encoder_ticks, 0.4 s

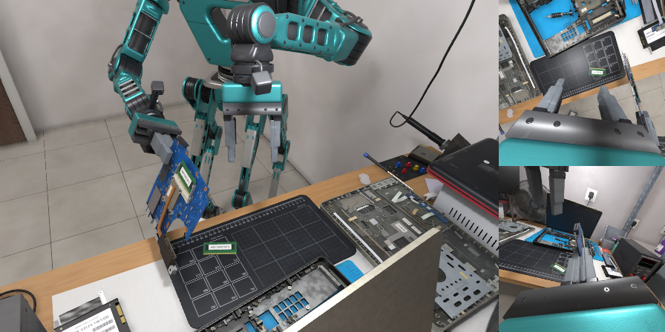R joints 41 9 -50 75 -126 9 -46, 620 92 910, 68 73 0, 65 -60 47, 4. L joints 84 32 -66 67 -119 97 45, 625 264 964, 28 14 -95, 28 -96 -6, 63. Torso joints 135. Camera 1094 399 1319, -75 -23 -62, -31 95 4
2520,2149,1481,2907,610,2147,1529,4,3000,2408,1297,2813,691,3150,2556,63,135

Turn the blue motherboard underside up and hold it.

2559,2179,1410,2909,393,2112,1307,0,3009,2407,1292,2777,732,3122,2339,66,135
